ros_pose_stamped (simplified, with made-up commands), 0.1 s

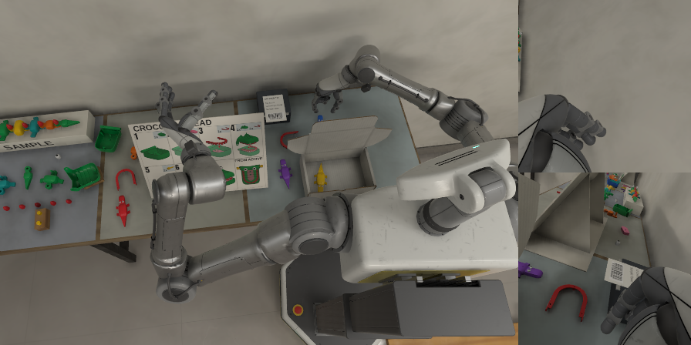R 576 118 106, -25 1 -97, 6 100 0, 27, tips 14 21 134, 17 80 135, 7 47 80, -11 44 71. L 360 513 527, 96 -27 10, -28 -93 25, 104, tips 9 10 133, 25 -112 135, 6 -113 135, -11 -113 131. Base. Camera -136 339 1209, 39 1 -92, -1 -100 -2
right_pose: {position: {x: 0.5755, y: 0.1180, z: 0.1064}, orientation: {x: -0.032, y: -0.992, z: -0.002, w: 0.124}}
right_gripper: {position: 0.0265}
right_thumb: {thumb_x: 0.0137, thumb_y: 0.0210, thumb_z: 0.1341}
right_index: {index_x: 0.0166, index_y: 0.0805, index_z: 0.1353}
right_middle: {middle_x: 0.0071, middle_y: 0.0469, middle_z: 0.0797}
right_ring: {ring_x: -0.0106, ring_y: 0.0437, ring_z: 0.0712}
left_pose: {position: {x: 0.3596, y: 0.5130, z: 0.5273}, orientation: {x: 0.670, y: -0.008, z: 0.717, w: 0.191}}
left_gripper: {position: 0.1037}
left_thumb: {thumb_x: 0.0088, thumb_y: 0.0099, thumb_z: 0.1331}
left_index: {index_x: 0.0249, index_y: -0.1125, index_z: 0.1348}
left_middle: {middle_x: 0.0065, middle_y: -0.1125, middle_z: 0.1353}
left_ring: {ring_x: -0.0114, ring_y: -0.1133, ring_z: 0.1313}
base: {forward: 0.0000, left: 0.0000, turn_left: 0.000}

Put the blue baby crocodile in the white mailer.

right_pose: {position: {x: 0.5689, y: 0.1197, z: 0.0632}, orientation: {x: -0.032, y: -0.992, z: -0.003, w: 0.123}}
right_gripper: {position: 0.0262}
right_thumb: {thumb_x: 0.0142, thumb_y: 0.0209, thumb_z: 0.1341}
right_middle: {middle_x: 0.0071, middle_y: 0.0465, middle_z: 0.0792}
right_ring: {ring_x: -0.0106, ring_y: 0.0437, ring_z: 0.0713}
left_pose: {position: {x: 0.3596, y: 0.5128, z: 0.5273}, orientation: {x: 0.670, y: -0.008, z: 0.717, w: 0.191}}
